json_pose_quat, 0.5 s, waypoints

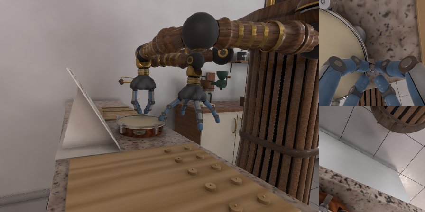R 387 -77 910, 3 0 -100, 26 97 0, 195, tips 0 -137 159, 138 0 162, 0 138 162, -138 0 161. L 563 -248 944, -1 0 -100, 47 -88 0, 22, tips 0 21 178, 21 0 178, 0 -20 178, -21 0 178. Base. Camera 863 656 1121, -39 -91 -16, -92 39 3
{"right": {"position": [0.387, -0.077, 0.910], "rotation": [0.016, 0.131, 0.991, 0.000], "gripper": 0.195, "thumb": [0.000, -0.137, 0.159], "index": [0.138, 0.000, 0.162], "middle": [0.000, 0.138, 0.162], "ring": [-0.138, 0.000, 0.161]}, "left": {"position": [0.563, -0.248, 0.944], "rotation": [0.000, -0.970, -0.243, 0.003], "gripper": 0.022, "thumb": [0.000, 0.021, 0.178], "index": [0.021, 0.000, 0.178], "middle": [0.000, -0.020, 0.178], "ring": [-0.021, 0.000, 0.178]}, "base": [0.000, 0.000, 0.000]}

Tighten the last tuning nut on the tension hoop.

{"right": {"position": [0.385, -0.077, 0.908], "rotation": [-0.001, 0.131, 0.991, 0.001], "thumb": [0.000, -0.138, 0.159], "index": [0.139, 0.000, 0.162], "ring": [-0.130, 0.000, 0.167]}, "left": {"position": [0.563, -0.248, 0.949], "rotation": [0.000, -0.967, -0.254, 0.003], "gripper": 0.028, "thumb": [0.000, 0.024, 0.178], "index": [0.024, 0.000, 0.178], "middle": [0.000, -0.023, 0.178], "ring": [-0.023, 0.000, 0.179]}}
